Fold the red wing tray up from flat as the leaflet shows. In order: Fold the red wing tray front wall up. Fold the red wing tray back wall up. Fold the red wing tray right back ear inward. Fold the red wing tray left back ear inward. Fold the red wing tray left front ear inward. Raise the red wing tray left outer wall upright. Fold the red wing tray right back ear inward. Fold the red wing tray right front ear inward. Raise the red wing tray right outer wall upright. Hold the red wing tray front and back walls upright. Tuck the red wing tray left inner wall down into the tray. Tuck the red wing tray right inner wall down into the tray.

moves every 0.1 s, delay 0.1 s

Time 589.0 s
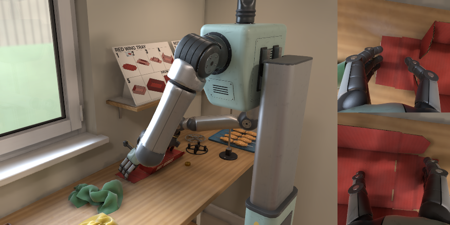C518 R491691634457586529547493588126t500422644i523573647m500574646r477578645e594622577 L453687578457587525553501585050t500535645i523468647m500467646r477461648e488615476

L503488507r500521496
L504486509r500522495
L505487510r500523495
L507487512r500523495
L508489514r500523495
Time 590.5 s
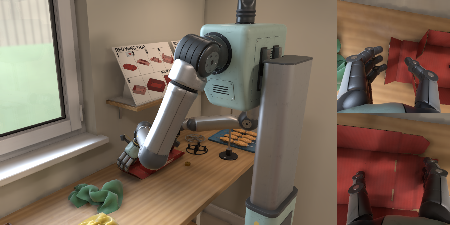C518 R491691634457586529547493588126t500422644i523573647m500574646r477578645e594621577 L451680576462589524553500585050t500535645i523467647m500467646r477476645e490616474

L502522505498500497500r500493501e502501512
L506512511e498499512
L508505514r500498500e499499513
L508502514e500499512
L506501510
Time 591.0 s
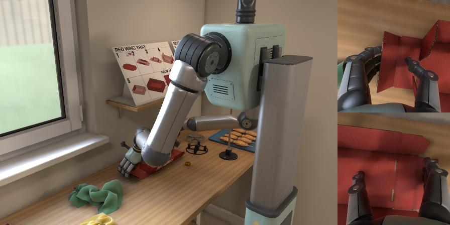C518 R491691634457586529547493588126t500422644i523573647m500574646r477578645e594621577 L454688580465591522553500585050t500535645i523467647m500467646r477468646e492617480

hold
hold
hold
hold
L506500509501500502500
L512499517503500505500
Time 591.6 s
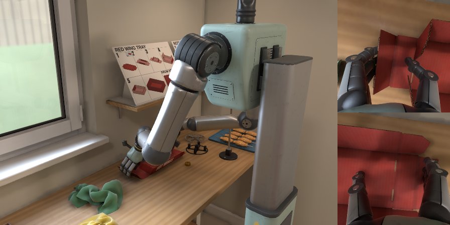C518 R491691634457586529547493588126t500422644i523573647m500574646r477578645e594621577 L455688581465591522553500585050t500535645i523467647m500467646r477468646e492617482

L512496516503500506500
L508492510503500505500
L507489509
L509488512501500501500
L511489516r500505500
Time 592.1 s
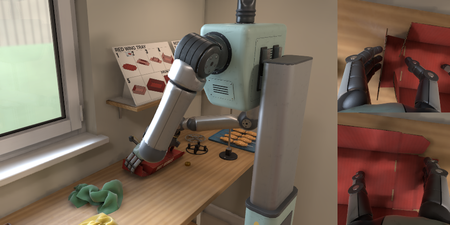C518 R491691634457586529547493588126t500422644i523573647m500574646r477578645e594621577 L460684587458587526553500585051t500535645i523467647m500466647r477462647e489615484

L512491518m500502500r500508500
L513494519r500512500
L513496520m500503500r500517499e501498516
L513500521r500523499
L513504519r500528498
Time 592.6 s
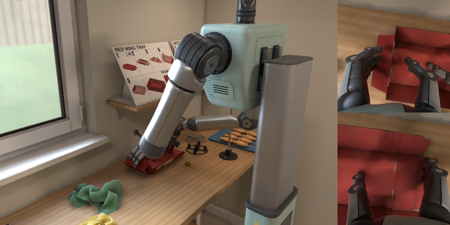C518 R491691634457585529546493588126t500422644i523573647m500574646r477578645e594621577 L465679594457587525553502585053t500535645i523467647m500464647r477449647e489614490

L511507516m500507499r500533497
Lm500510499r500539496
R505525495 L500508501m500511499r500543495
R505526495 L494506492m500511499r500547493
L489502486m500509499r500548491
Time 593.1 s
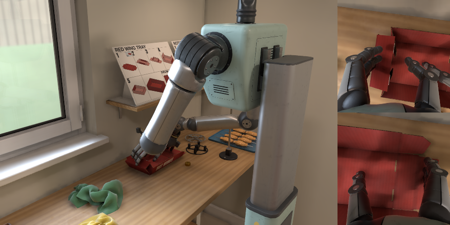C518 R491691634457585529546493588126t500422644i523573647m500574646r477578645e594621577 L466678596456587523553505585049t500535645i523467647m500468646r477452647e489613495

L487497485m500504499r500544489
L486491484m500499500r500534490
L486484483m500495501r500515494
L490487489m500494501r500504497
L496496497r500494503
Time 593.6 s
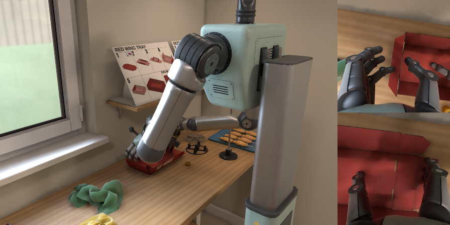C518 R491691634457586530547493588126t500422644i523573647m500574646r477578645e594622577 L459672587457587526553501585046t500535645i523467647m500471646r477498637e488615482

Lr500478508
Lr500476508
Lm500499500r500475507
L499501501r500485503
hold
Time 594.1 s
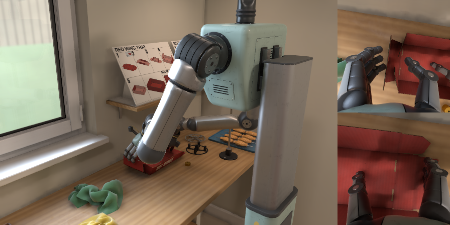C518 R491691634457586529547493588126t500422644i523573647m500574646r477578645e594621577 L459671586457587526553500585049t500535645i523467647m500468647r477472646e488615481

hold
Lr500499500
L498504500
L495515495500500499500e500501496
L492527492499500498500
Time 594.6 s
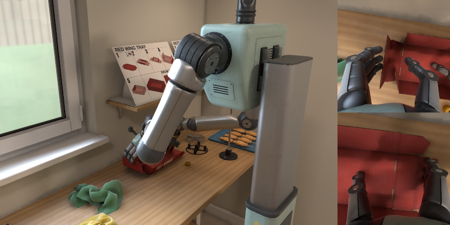C518 R491691634457586529547493588126t500422644i523573647m500574646r477578645e594621577 L459672586458587526553500585050t500535645i523467647m500467647r477467646e488615481

L494534495498500497500
L499534504498500496500
L506523511
L508509514499500500500
L509498514500500502500
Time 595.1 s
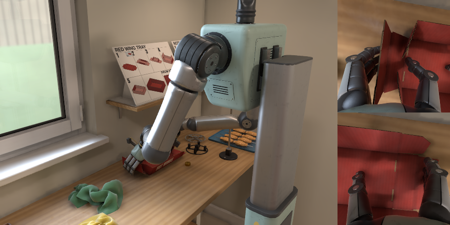C518 R491691634457586529547493588126t500422644i523573647m500574646r477578645e594622577 L459687586462589524553500585050t500535645i523467647m500467647r477467646e492616484

L509493513502500503500
L509491513502500503500
L509491514501500502500e495496509
L510492515e497496511
L509494515i500502500
